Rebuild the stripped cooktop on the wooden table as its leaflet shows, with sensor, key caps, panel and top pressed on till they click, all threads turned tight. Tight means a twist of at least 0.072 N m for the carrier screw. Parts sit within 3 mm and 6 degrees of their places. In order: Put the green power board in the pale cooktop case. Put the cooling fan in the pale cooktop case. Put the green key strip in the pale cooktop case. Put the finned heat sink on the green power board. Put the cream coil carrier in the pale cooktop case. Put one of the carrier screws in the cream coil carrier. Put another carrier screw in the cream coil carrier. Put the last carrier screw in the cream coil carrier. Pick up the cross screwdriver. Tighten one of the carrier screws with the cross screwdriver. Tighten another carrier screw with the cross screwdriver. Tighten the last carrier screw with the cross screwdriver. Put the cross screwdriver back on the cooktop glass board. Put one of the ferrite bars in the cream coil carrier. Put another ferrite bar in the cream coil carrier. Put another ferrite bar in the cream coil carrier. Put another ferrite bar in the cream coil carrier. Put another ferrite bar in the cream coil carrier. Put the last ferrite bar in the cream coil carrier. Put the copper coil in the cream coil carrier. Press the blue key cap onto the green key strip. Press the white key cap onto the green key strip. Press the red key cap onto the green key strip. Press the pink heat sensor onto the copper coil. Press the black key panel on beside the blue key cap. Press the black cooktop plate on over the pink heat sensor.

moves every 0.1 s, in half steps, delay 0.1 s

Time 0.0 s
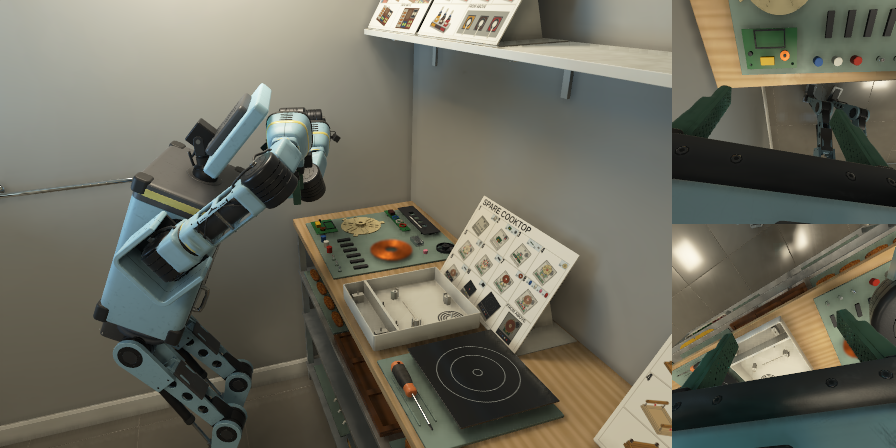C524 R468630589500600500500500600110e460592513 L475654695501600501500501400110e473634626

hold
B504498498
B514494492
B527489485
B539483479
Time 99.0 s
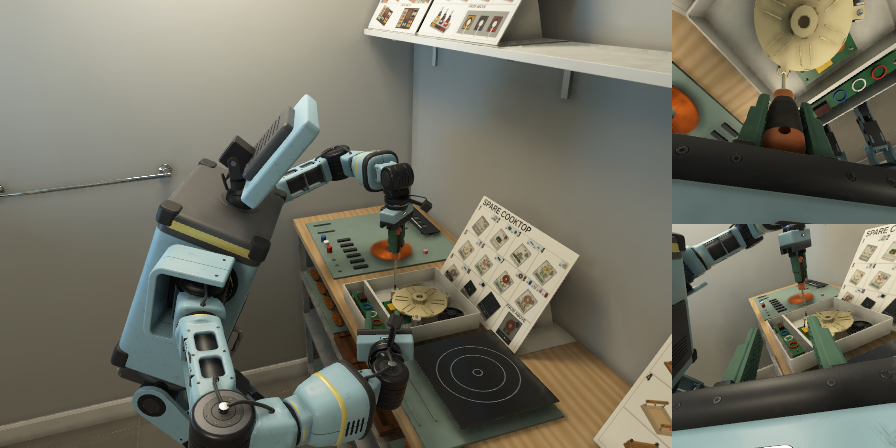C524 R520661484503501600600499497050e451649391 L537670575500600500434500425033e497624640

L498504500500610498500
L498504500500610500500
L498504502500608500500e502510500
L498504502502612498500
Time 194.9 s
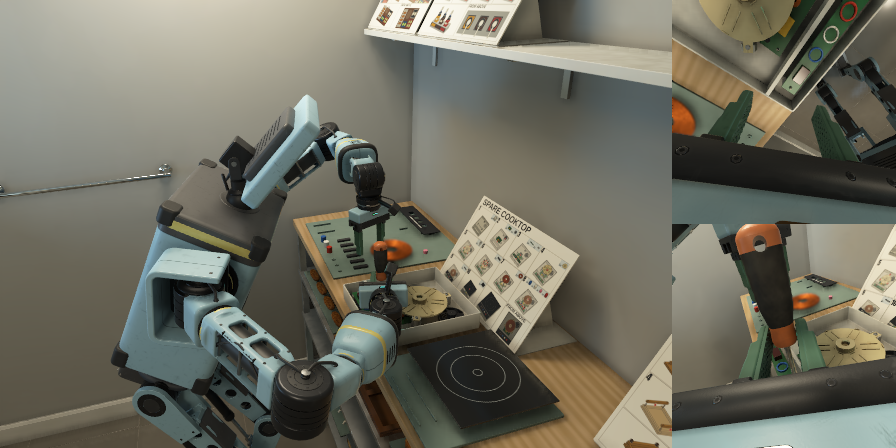C524 R523662529502511599600497498026e480648409 L517667571501600500425500434066e488607643

R519520447446492495500e499386510 L490542600500450500500
R517526445446490493500e499402518 L490542600502450502500
R515530443448490493500e497416520 L490540600502450502500
R516534437446492495500e499424526 L490540600500450500500
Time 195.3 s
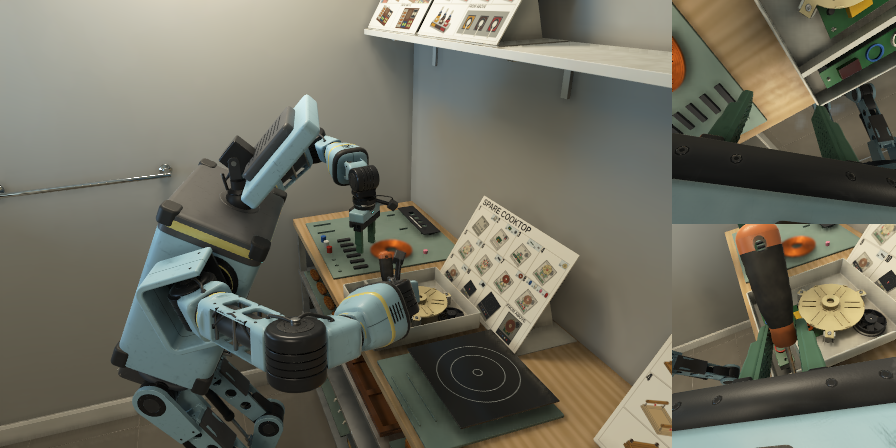C524 R526667517498548588600493506026e480625410 L515677593500600500455500411066e476615659

R514538435446492495500e502440528 L490540598500450500500e433564556
R514544431446490495500e507462524 L490542600502450500500
R516546429446490493500e511482521 L492542600502450500500
R514548425446490493500e511494515 L491544594502452500500
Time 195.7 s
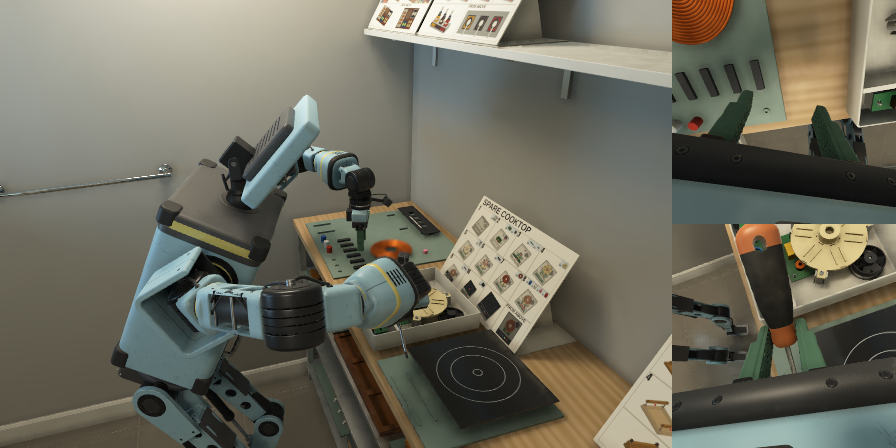C524 R530675502496579561599493515026e479612415 L513686615500600500493500400066e460627672

R515550419446490495500e514510509 L492550578500460500500
R515554415446490495500e516514509 L495554558500472500500
R515564417450492495500e518520509 L498554532502484500500
R512566427458492496500e518520509 L499546512
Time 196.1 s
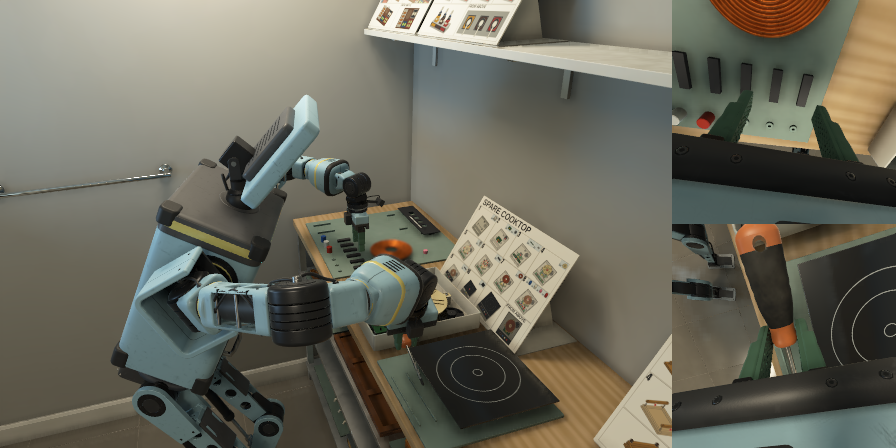C524 R534686484497597525597497524026e482613417 L511697633500600499523500403066e448636677

R507568454474494497500e516532503 L500526502500498500500
R501558484e512540497 L500508500
R498534498e506526496
hold
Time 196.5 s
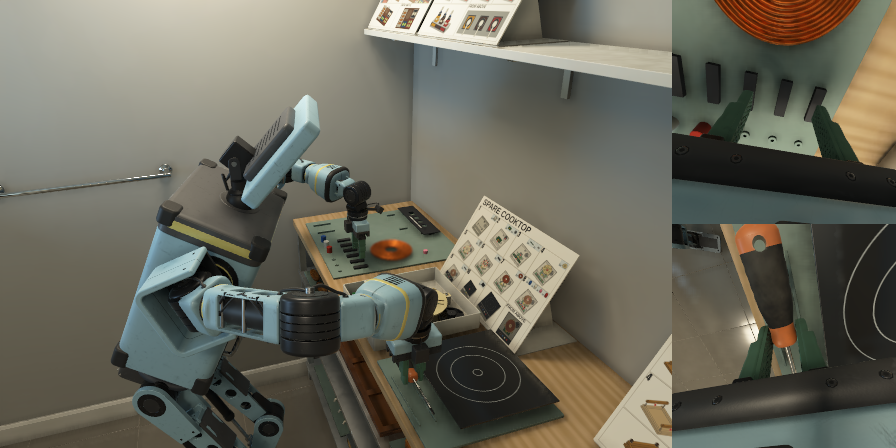C524 R536700473500600504596499527026e485620417 L511703634499600500526500404066e448637677

hold
hold
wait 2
R498500502
hold
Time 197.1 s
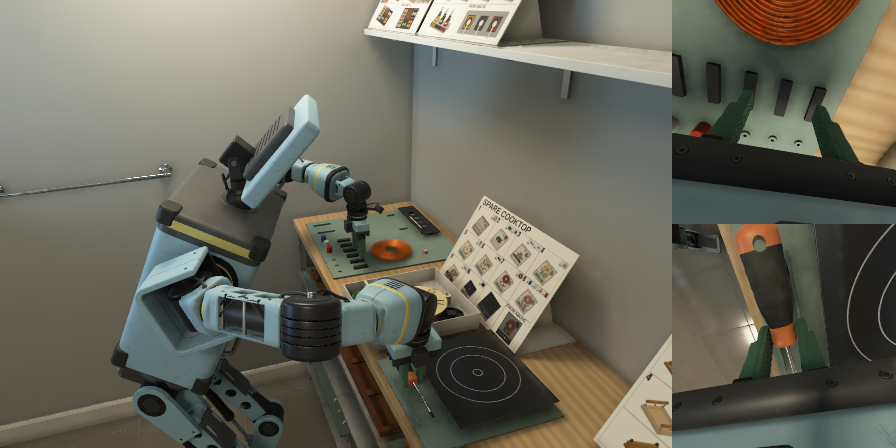C524 R536701473500600505596499527026e485621417 L511703634500600500526500404066e448637677

hold
R500502500 L498502500500500500460
R500514500498498500500 L494516500500500500460
R500526498496498500500 L490530497500500500464
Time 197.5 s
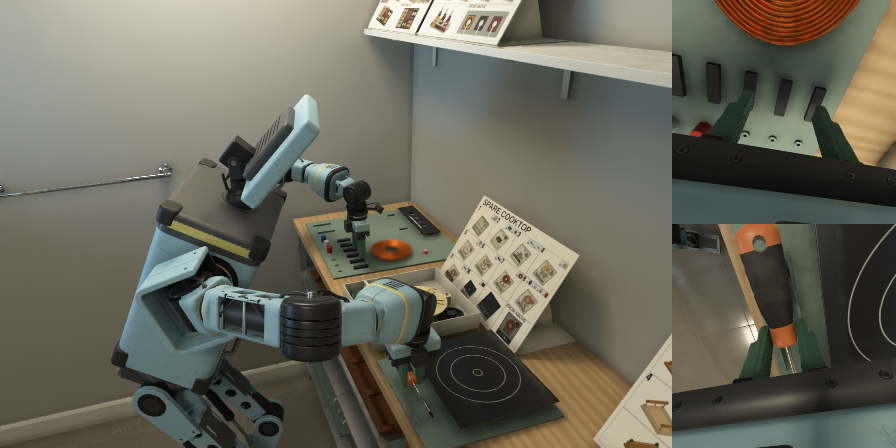C524 R535701474500600505596499527026e485621417 L511703634500600500526500403061e448637677

R502528498496500500500 L492536498
R502524498 L498532500
R500520498 L500520500
R498516498
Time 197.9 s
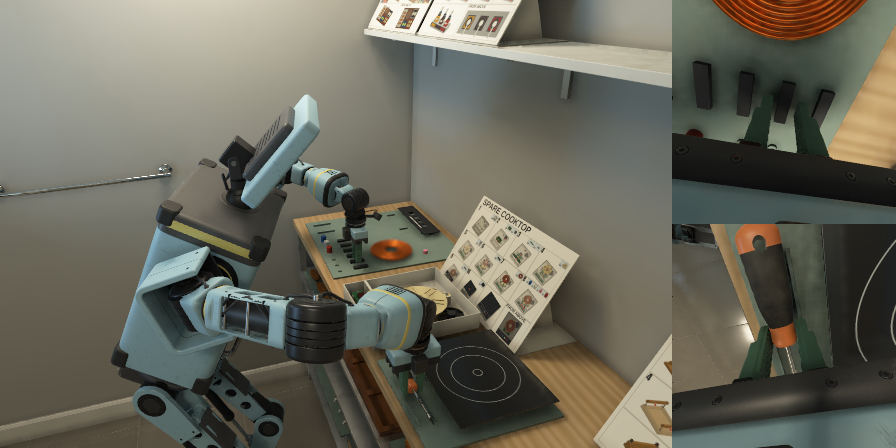C524 R536707473500600502596500528026e487623418 L509710634500600500526500403025e448638677

hold
hold
hold
R500500500500500500518 L500500500500500500475
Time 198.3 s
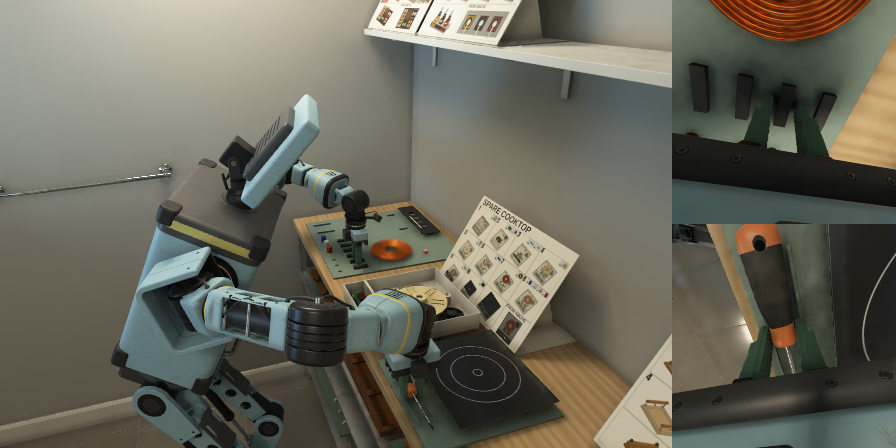C524 R536709473500600502596499528026e487624418 L509711634500600500526500403025e448638677

hold
hold
hold
L500486500
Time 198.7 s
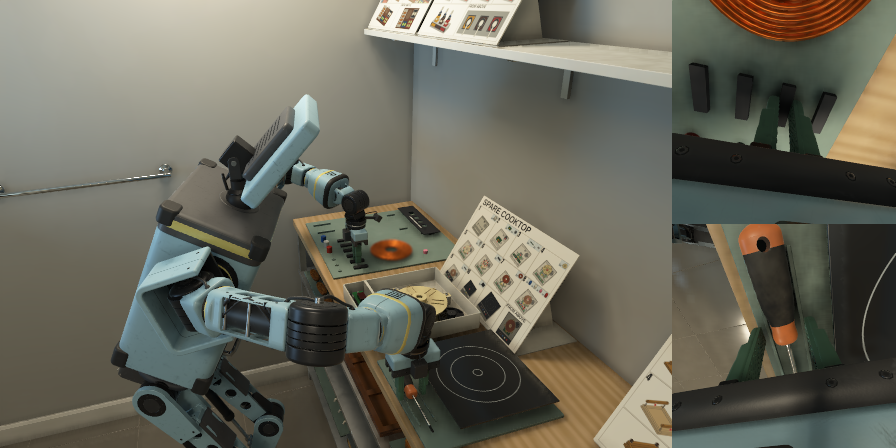C524 R536709473500600502596499528044e487624418 L509711634500600500526500404013e448638677

L500460500
L504438494500502500500
L513428481500504500500
R502486500 L528436462500508500500
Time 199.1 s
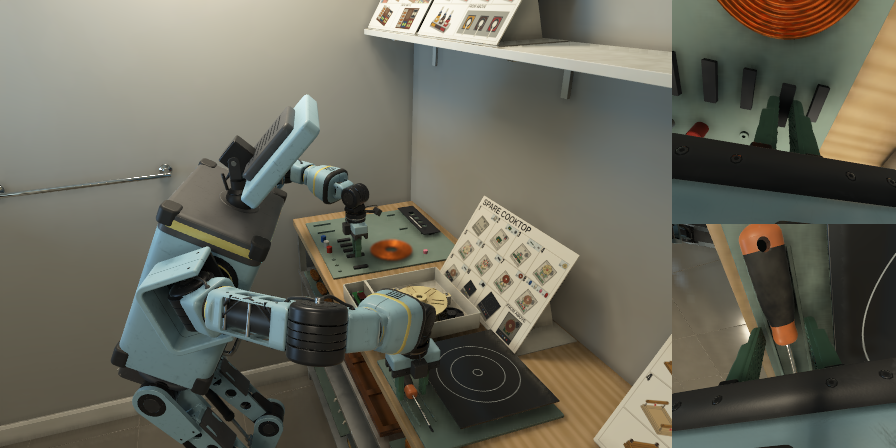C524 R536709473500600502596499528044e487624418 L510703633500600500526500403013e447637677

R502464500 L544460438500512502500
R500446500 L557482423500514500500
R498438500e486466497 L559496417500514500500
R486434493500502500500 L559500415500514500500
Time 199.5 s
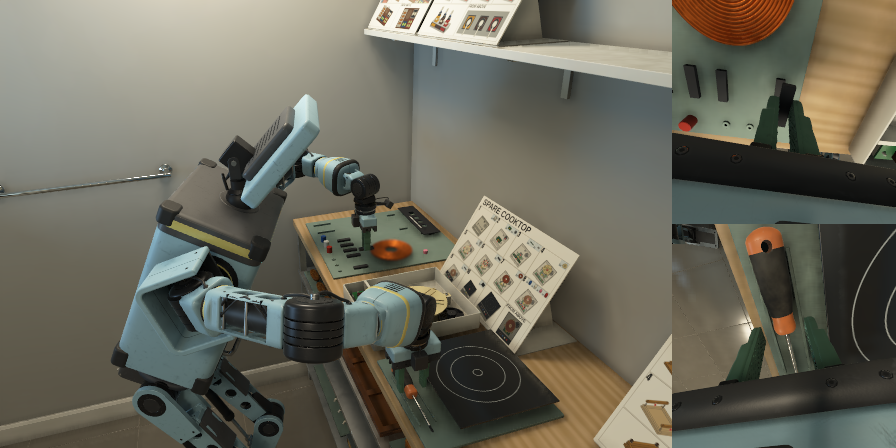C524 R536702473500600502596499528044e486621418 L519694621499600500518500402013e462630672

R467436484498506500500 L559500415500516498500e588476439
R447448475500510500500 L559500415500516498500e580476434
R430462466500514500500e441508443 L561500413498516500500e574484426
R418474459500518502500e434528436 L559500415498516500500
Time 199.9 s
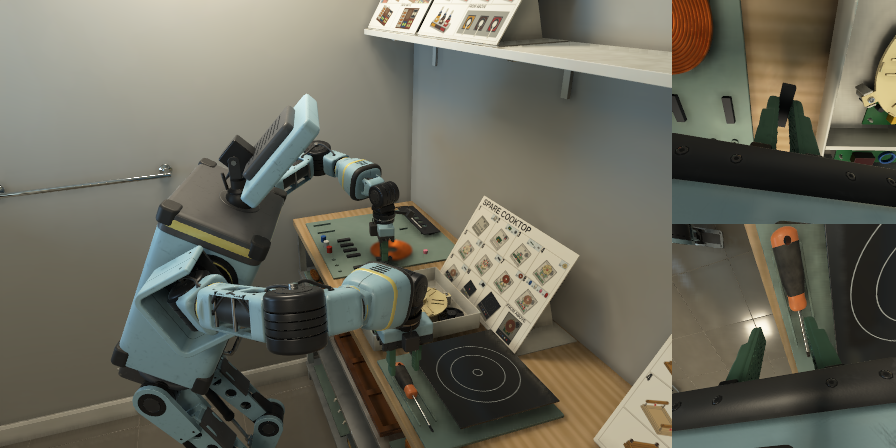C524 R529688470501600502597499524044e478614412 L532693602500600501506501400013e481625658

R418474457498518502500e429532438 L559498417500514498500
R418474459498516502500 L559500417500514498500
R418474459500518502500 L561500415500516500500
R426476464500516502500e430532460 L561500417500516500500
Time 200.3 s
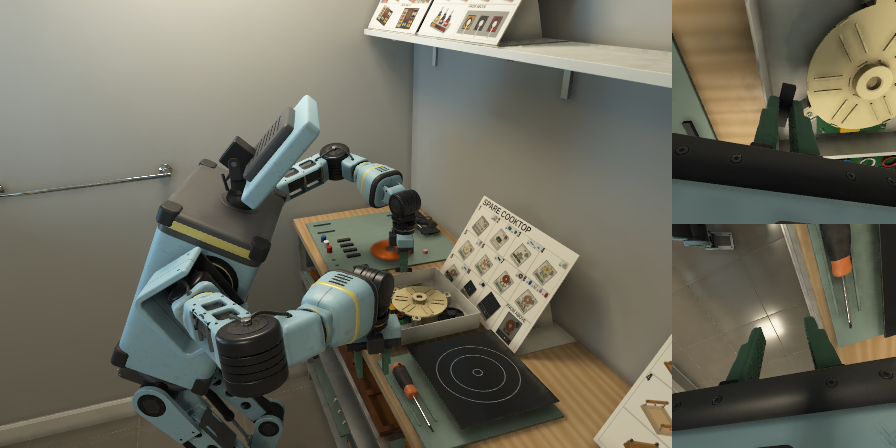C524 R511682460501600501599499511044e462620399 L545694584499600501495501400013e496624641

R438482470498512502500 L559500417500516498500
R457488480498508502500 L559504419500514498500
R482494491 L554510425500514498500
L541520444500510498500e520520429
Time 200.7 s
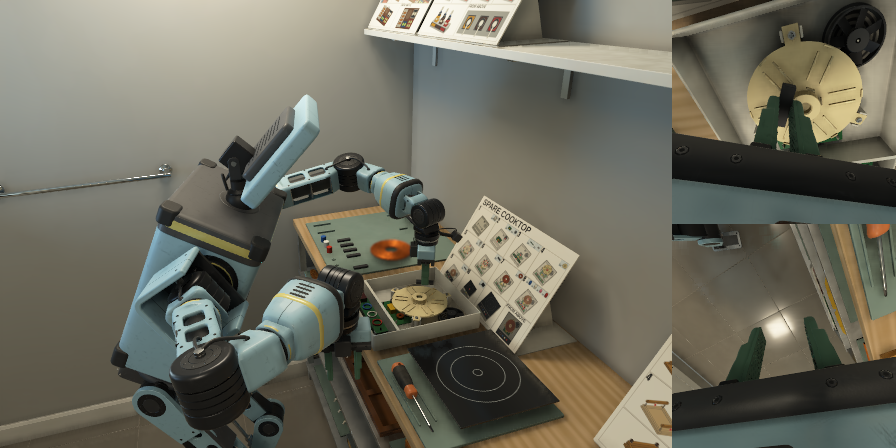C524 R497678453501600500600499501044e449626392 L558694565499600501483501402013e507627620

L524532471498506498500e512516459
L510530493
L502514500
hold
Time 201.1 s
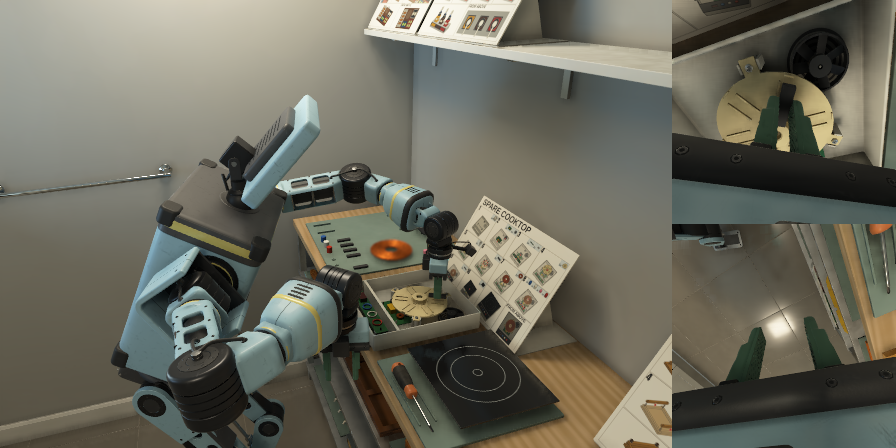C524 R497678453500600500600500501044e449626392 L565699557500600500477500403013e510631609

L500500500
hold
hold
L500508502502500502500
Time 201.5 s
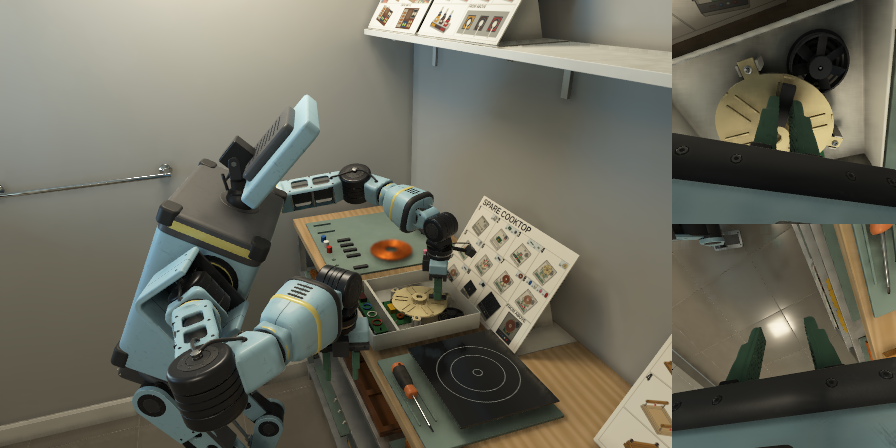C524 R497678453500600500600500501044e449626392 L565700557500600500477500403013e510631610

L500516502504500502500
L500518500
L500514500
hold
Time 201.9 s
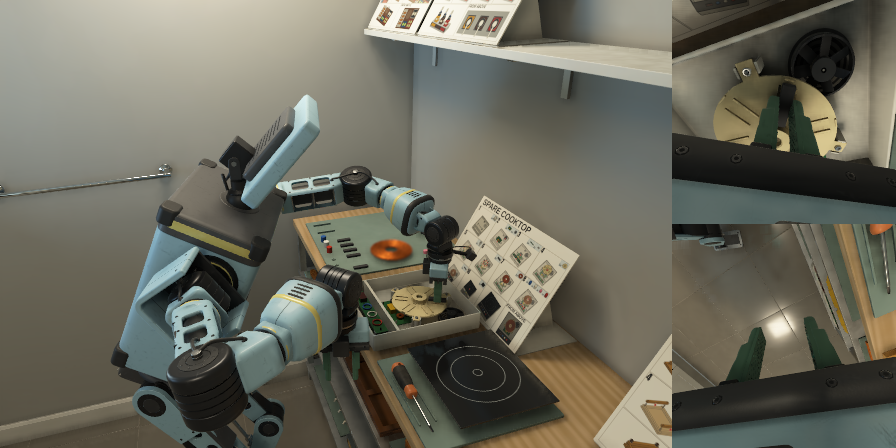C524 R497678453500600500600500501044e449626392 L565702557499600502477502403013e510633608

L500502500
hold
hold
L500502500500500500510
L500502500500500500509
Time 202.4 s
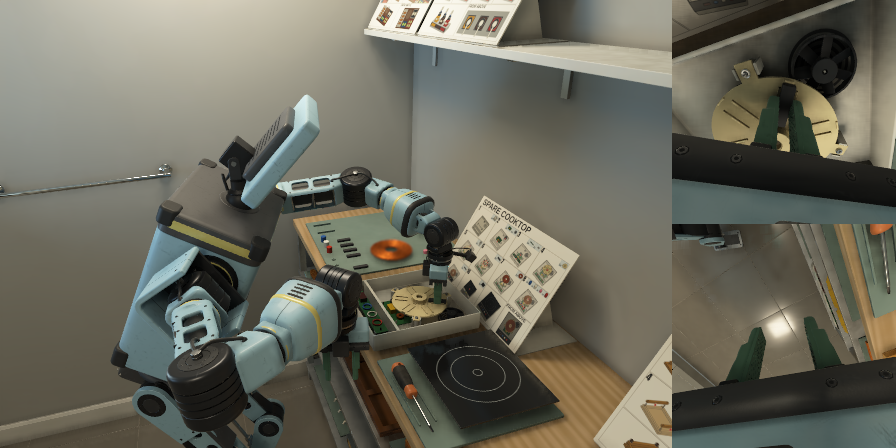C524 R497678453500600500600500501044e449626392 L565703557499600502477502403013e510633608

hold
hold
L500486500
L500462502
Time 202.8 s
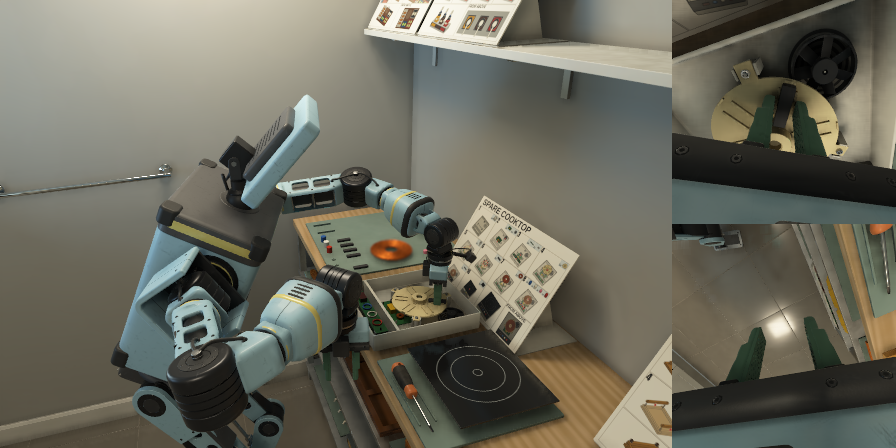C524 R497678453500600500600500501044e449626392 L564703557499600502477502403022e510633608

L487450517500496500500
L467458544500490500500
L450476567500486500500e473470587
L444490577500484500500e467474590
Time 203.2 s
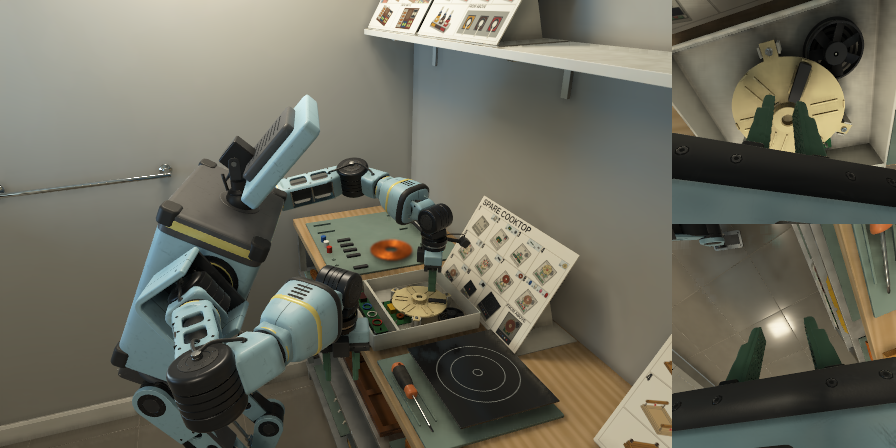C524 R497678453500600500600500501044e449626392 L560694563500600502482502402022e508628615

L439498579500484500500e461482592
L439500581500484500500e455492592
L439502581500484502500e449498585
L439498581498482502500e445492579
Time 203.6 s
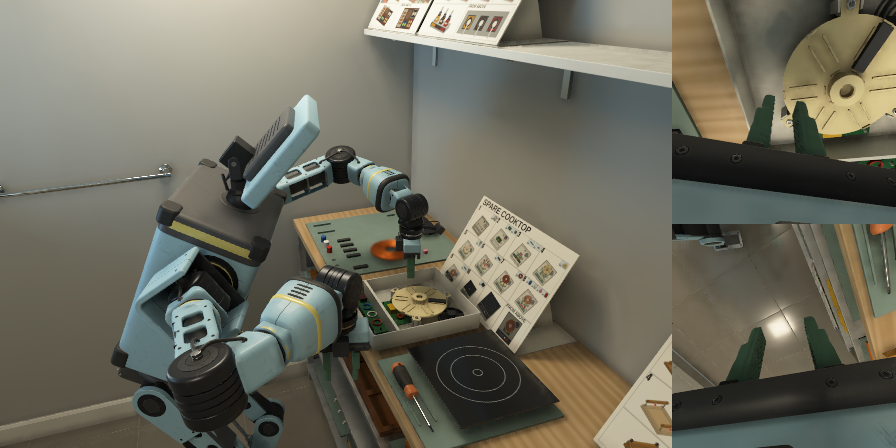C524 R497678453500600500600500501044e449626392 L546694581500600502495502400022e499624636

L437500581500482502500e439500579
L439500579500484500500e434504576
L439502581500484500500
L439498581500482500500
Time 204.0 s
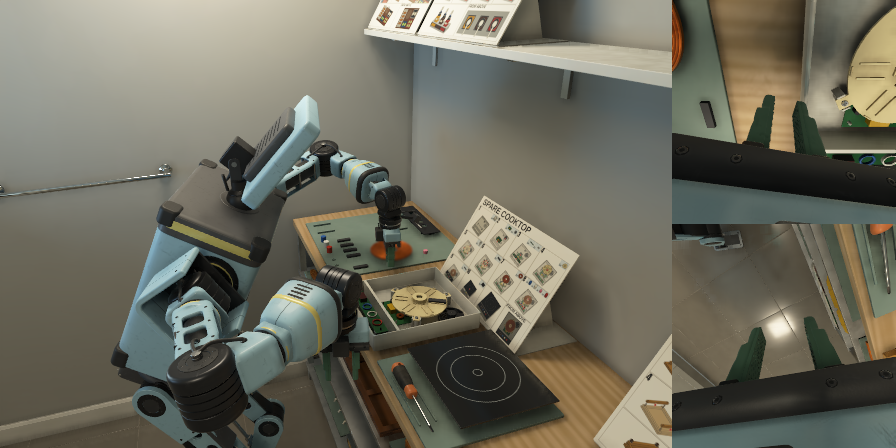C524 R497678453500600500600500501044e449626392 L533694599500600501508501400022e486624654

L439500581500482502500
L441500579500484502500
L446510571500486502500
L455526559500488500500
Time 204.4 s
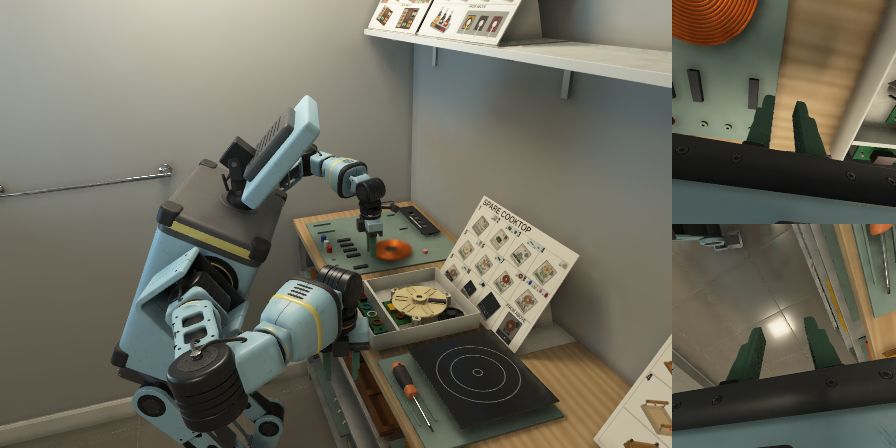C524 R497678453500600500600500501044e449626392 L519694616500600500520500402022e467629669

L470538540500492500500
L485542519e484512505
L496536508502498502500
hold
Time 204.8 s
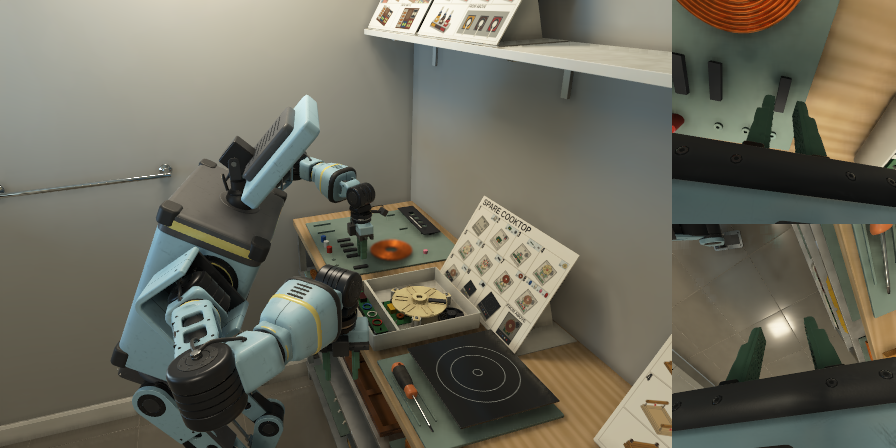C524 R497678453500600500600500501044e449626392 L514702624500600500525500403022e457634674

L500504500
hold
hold
L494516498498500498503
L490530497
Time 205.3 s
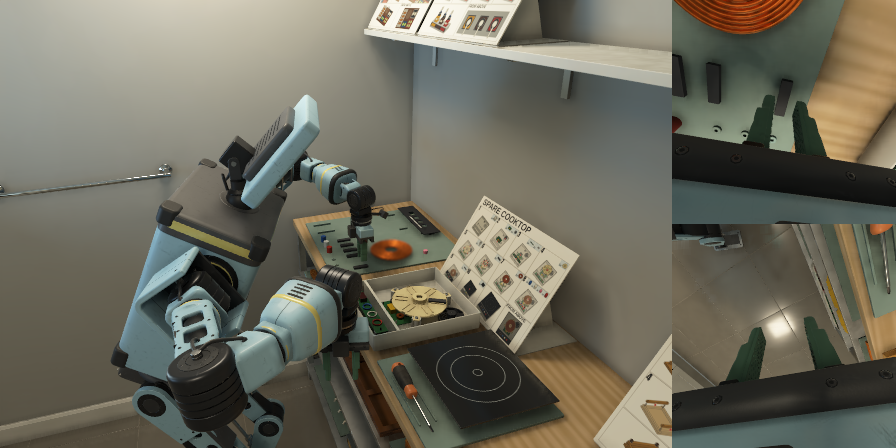C524 R497678453500600500600500501044e449626392 L514704624500600500526500403022e457634674

L492536500
L498532498
L500520498
L500504500
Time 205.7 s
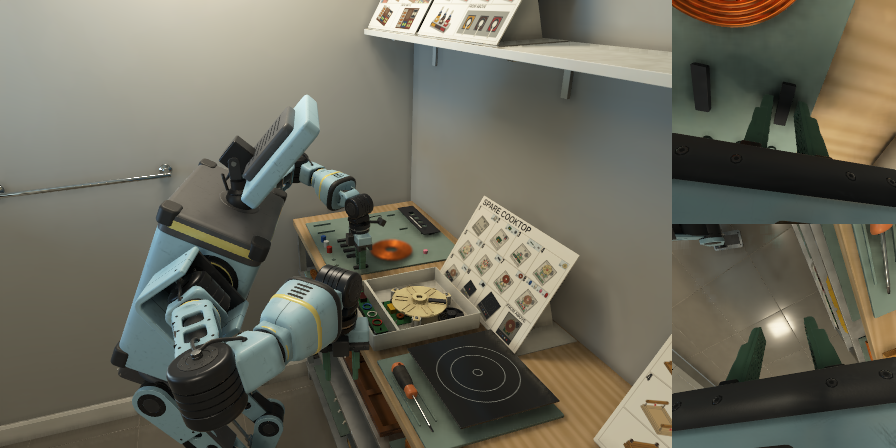C524 R497678453500600500600500501044e449626392 L512711623500600500526500403025e457636674

hold
hold
L500500500500500500475
hold
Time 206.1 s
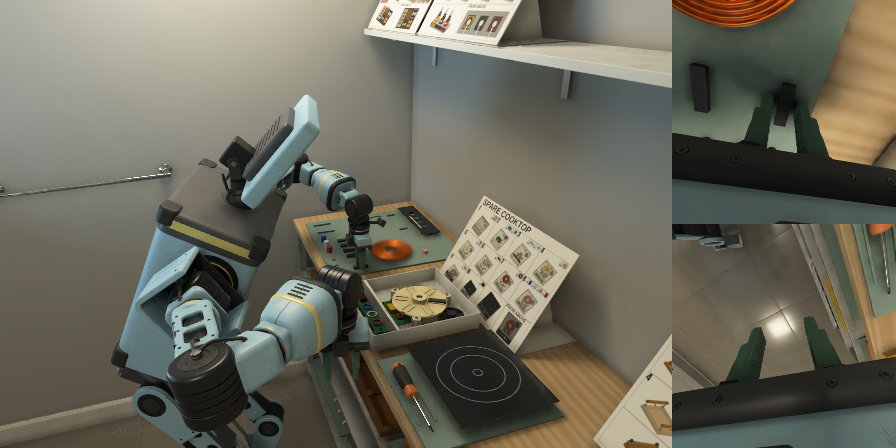C524 R497678453500600500600500501044e449626392 L512711623500600500526500403025e457636674

hold
hold
L500496500
L500472500
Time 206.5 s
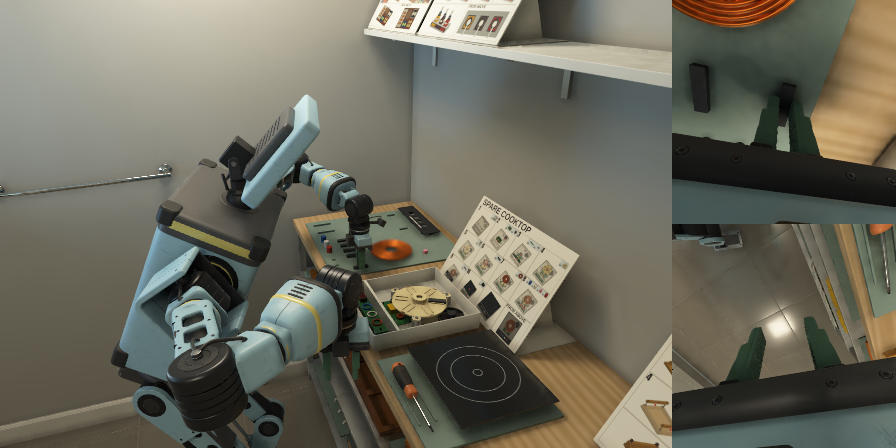C524 R497678453500600500600500501044e449626392 L512711623500600500526500403013e457636674

L502444496
L507428480500504500500
L516426463502508500500e533466482
L530450436502514502500e564456468
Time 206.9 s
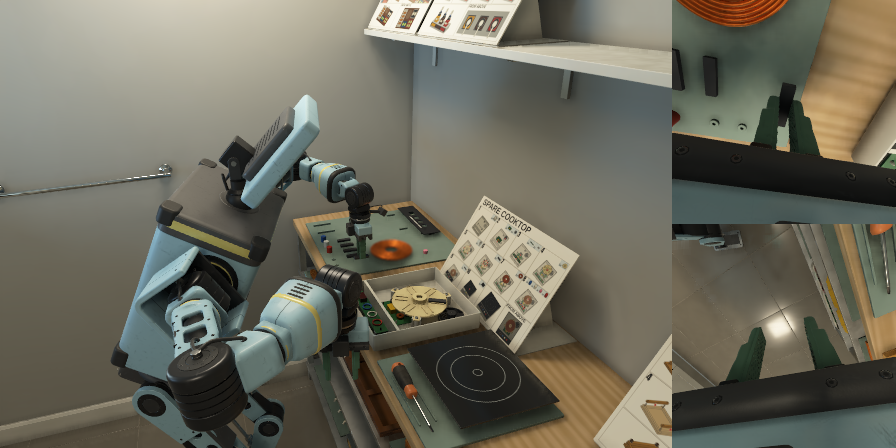C524 R497678453500600500600500501044e449626392 L513698621501600500524499403013e457634674

L541478410500520502500e587458451
L546496398498524500500e594468439
L546498398498524500500e590476431
L546498398498524500500e584482427
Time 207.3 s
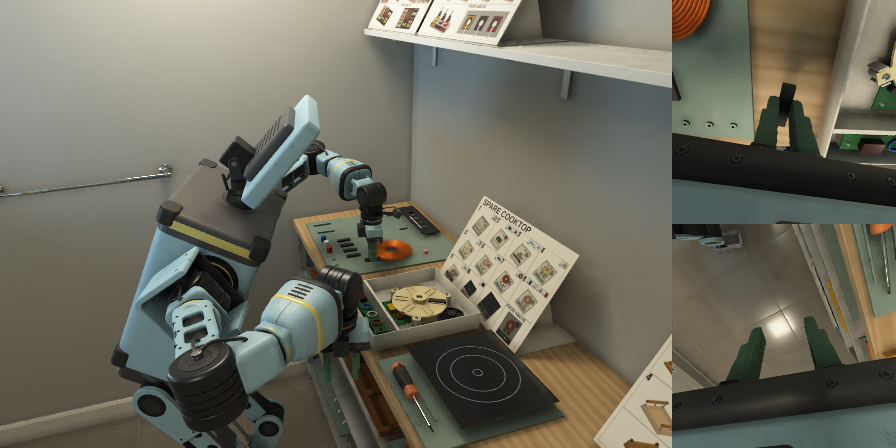C524 R497678453500600500600500501044e449626392 L522693601500600500509500400013e474626664

L544502400498524500500e579488420
L546500398498524498500e571488418
L544500400500524498500
L544504404500524498500
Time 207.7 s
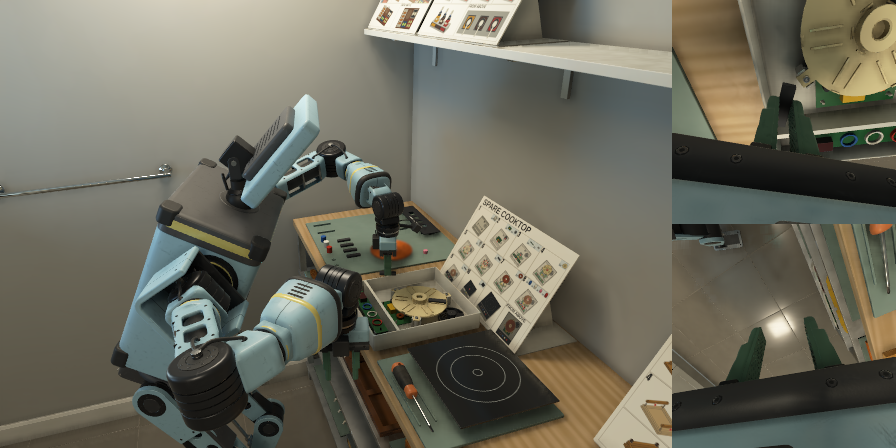C524 R497678453500600500600500501044e449626392 L532693579500600500490500401013e492622646

L539512416498520500500
L525524443498512500500
L511536475500506498500
L504526494
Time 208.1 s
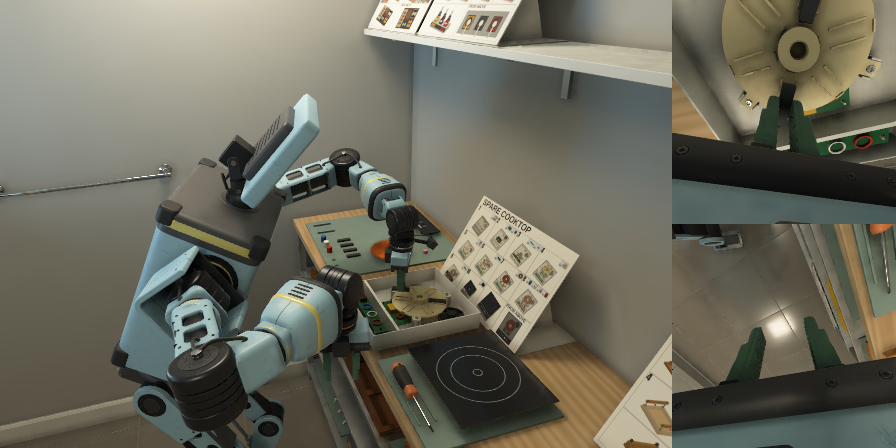C524 R497678453500600500600500501044e449626392 L539697563500600500478500403013e503625630

hold
hold
hold
L500508500500500502500
L500514500500500504500e502502496
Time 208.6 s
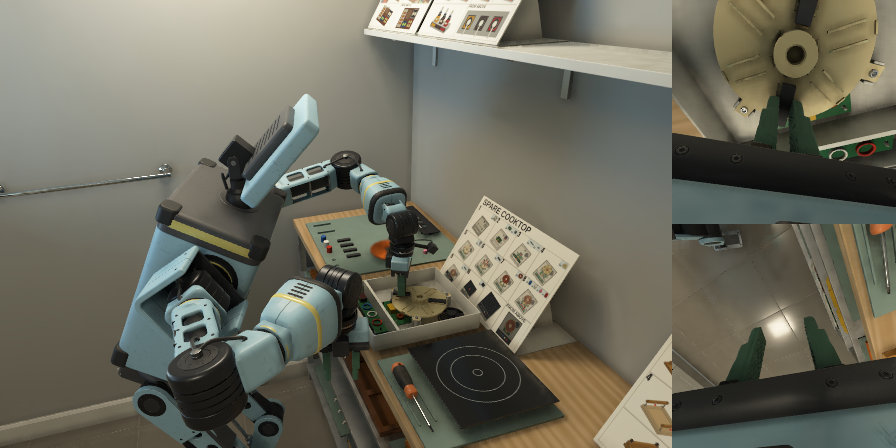C524 R497678453500600500600500501044e449626392 L540700563500600500477500403013e503626629

L500516500
L500514500
hold
hold
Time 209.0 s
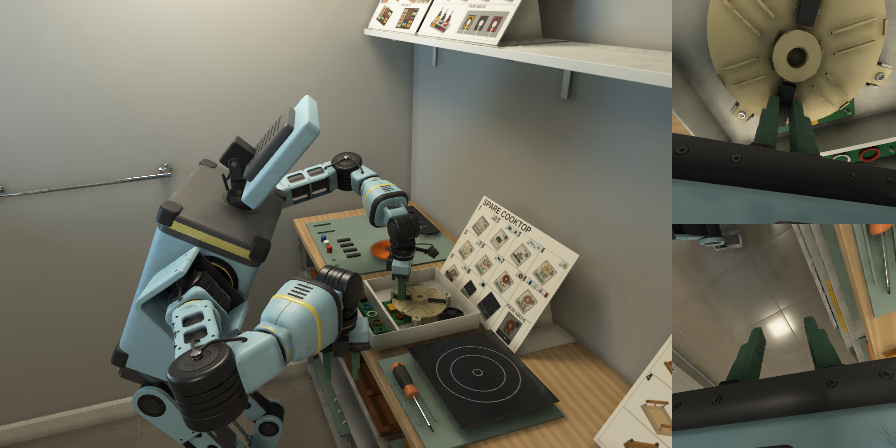C524 R497678453500600500600500501044e449626392 L540703563499600500477499403013e504627628

hold
L500500500500500500510
L500500500500500500509
hold
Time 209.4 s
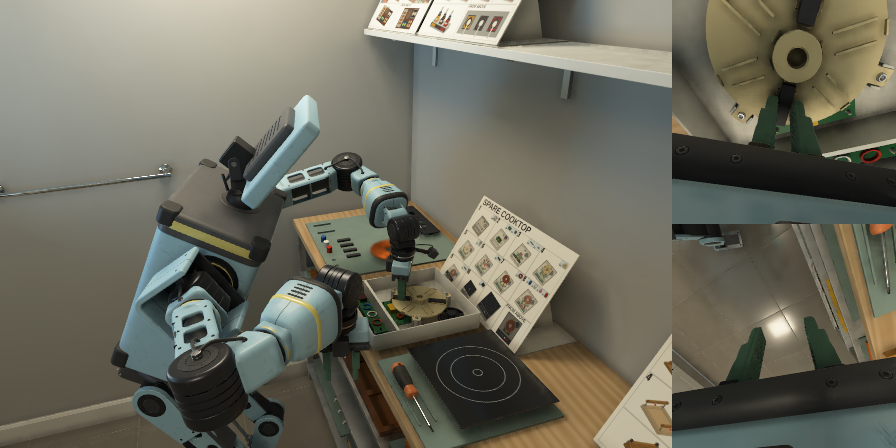C524 R497678453500600500600500501044e449626392 L540703563499600499477499403022e504628628

hold
L500486502
L500462504
L491452522500496500500
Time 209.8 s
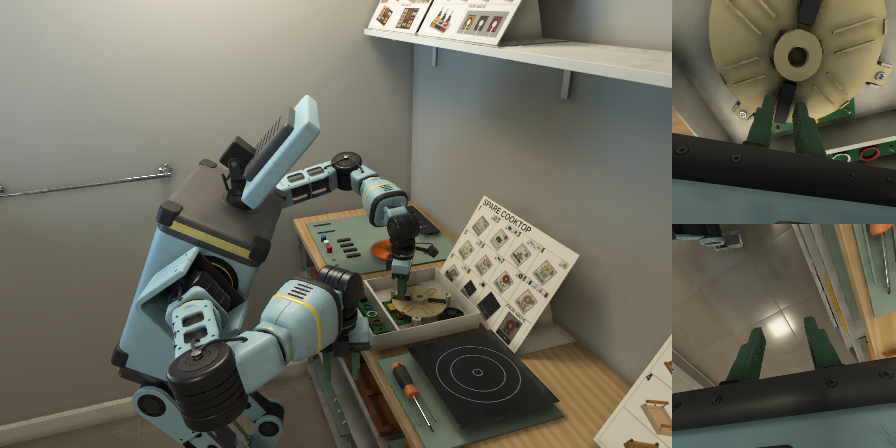C524 R497678453500600500600500501044e449626392 L540701563499600500477499403022e504627628

L477462555500490500500
L469478582500486500500e456486574
L464492596500484500500e445492583
R500500500 L462498598502482500500e439498583
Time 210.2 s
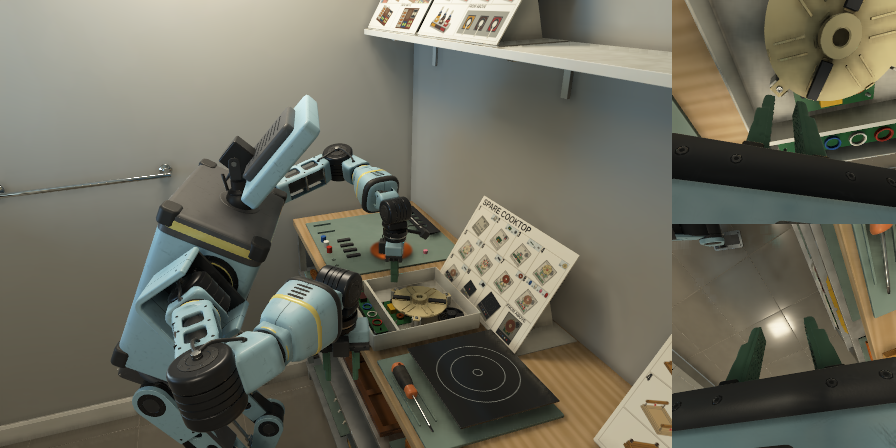C524 R497678453500600500600500501044e449626392 L535694576499600499485499401022e497623639

L462500596502482500500e435506578
L465500594500484500500e432508572
L464500596500484502500
L464500596502484500500
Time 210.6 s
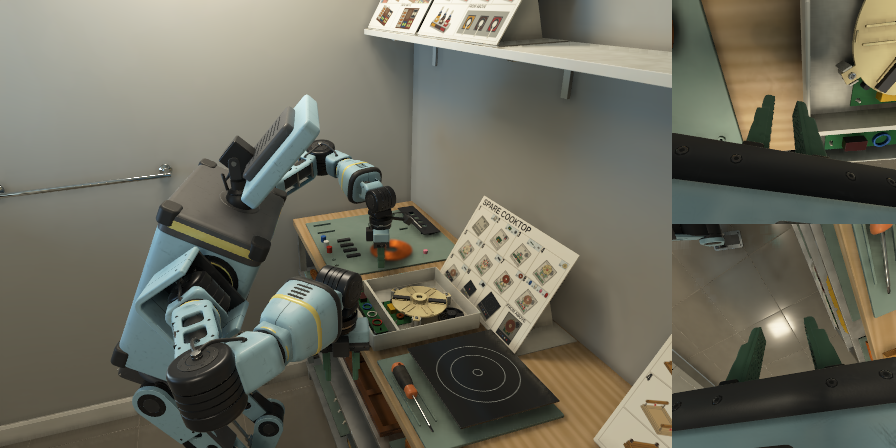C524 R497678453500600500600500501044e449626392 L526694598500600499498499400022e483624657

L462502598502482500500
L462500596502482500500
L462500598502484500500
L462500596500484500500
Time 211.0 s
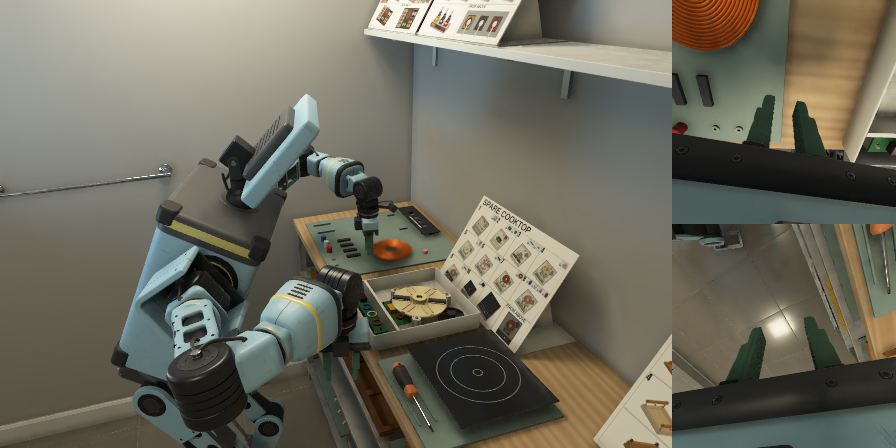C524 R497678453500600500600500501044e449626392 L518694619500600500511500401022e464629670

L462500596500484500500
L467508590502484502500
L474524575502488500500
L481538551502492500500
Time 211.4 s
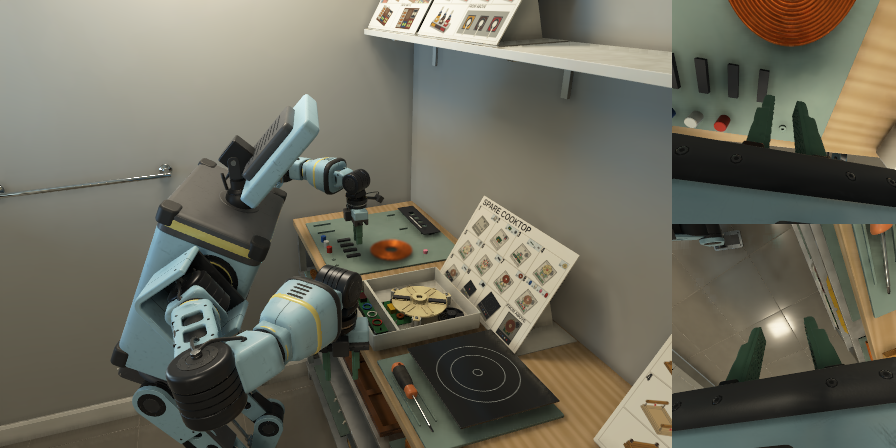C524 R497678453500600500600500501044e449626392 L510695639500600500523500403022e445637678

L491544525
L498534508500498500500
L500516500
L500504500
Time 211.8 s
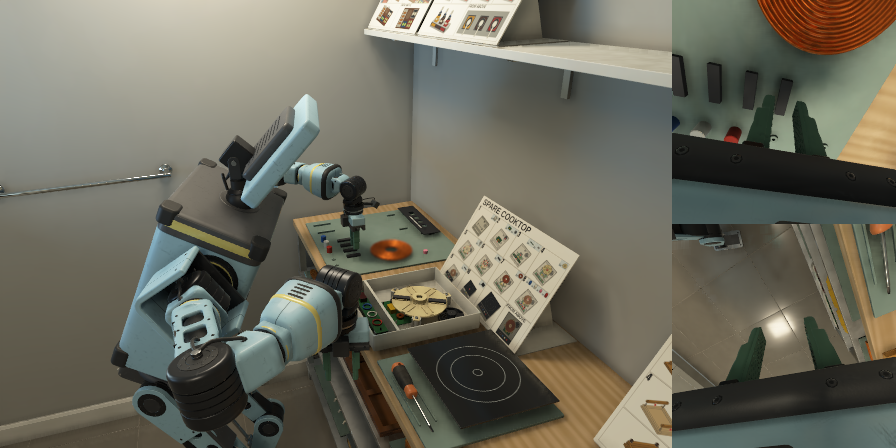C524 R497678453500600500600500501044e449626392 L508703645500600500526500403022e439641679

hold
hold
L494516498502500500503
L490532495
L492536498
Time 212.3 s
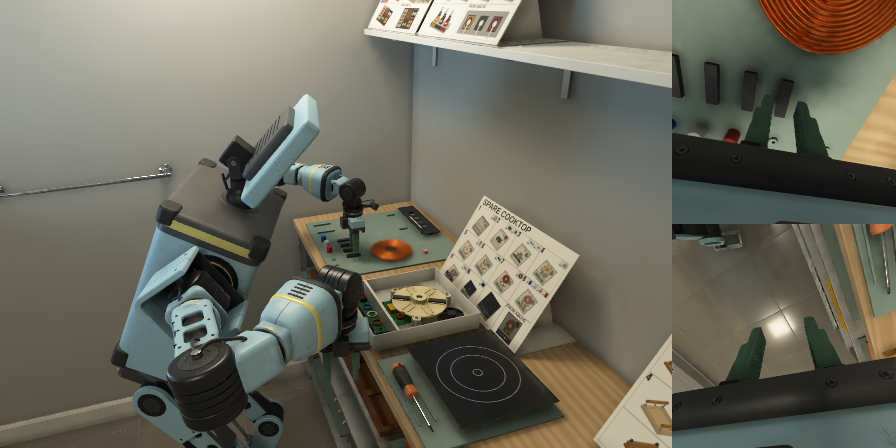C524 R497678453500600500600500501044e449626392 L507706644500600501526501403025e439641679

L498530500
L500518500
L500506500
hold
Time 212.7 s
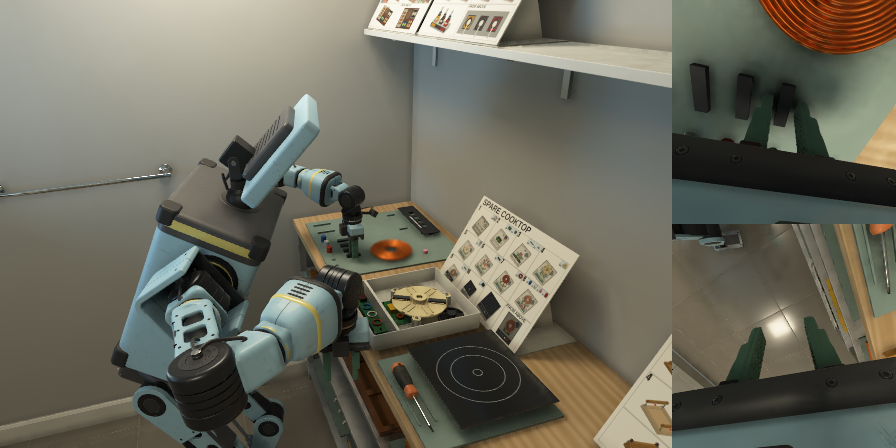C524 R497678453500600500600500501044e449626392 L507711644500600501526501403025e440642679

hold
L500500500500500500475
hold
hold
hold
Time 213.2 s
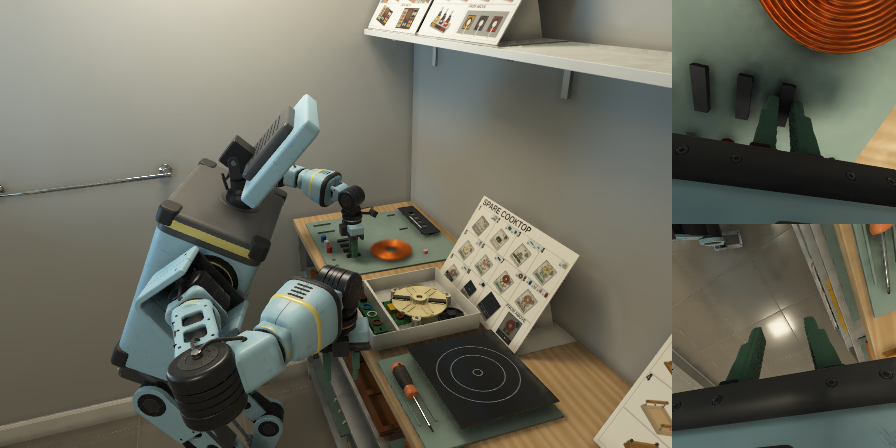C524 R497678453500600500600500501044e449626392 L507711644500600501526501403013e440642679

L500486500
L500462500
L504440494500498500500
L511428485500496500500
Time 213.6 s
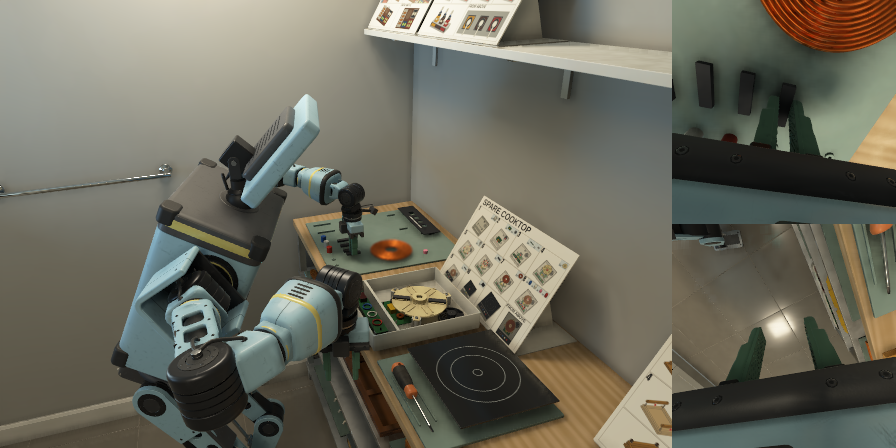C524 R497678453500600500600500501044e449626392 L507707644500600501526501403013e439641679

L526436463500492502500
Re500500502 L543458440500488502500e571460484
L554482425500484500500e586452475
L559492419500484498500
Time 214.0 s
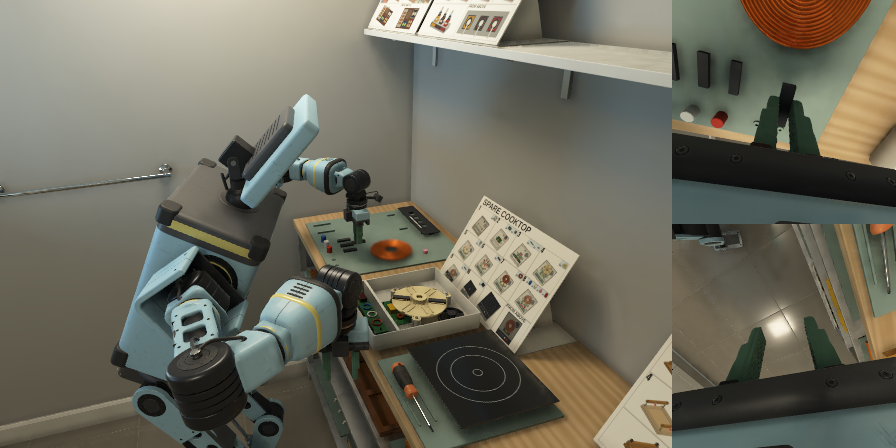C524 R497678453500600500600500501044e449626392 L512694636499600501532501405013e448636677

L559498417500484500500
L561500417498482500500
L561502417498482498500
L559500417500484498500
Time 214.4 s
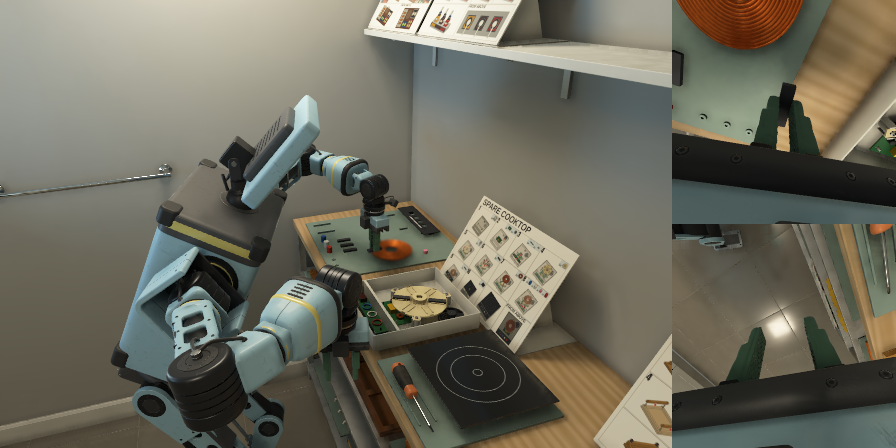C524 R497678453500600500600500501044e449626392 L526693618499600501544501410013e468628668

L559500417500484498500e578478434
L559500417498482500500e576480426
L559500417498482500500
L559500417500482498500
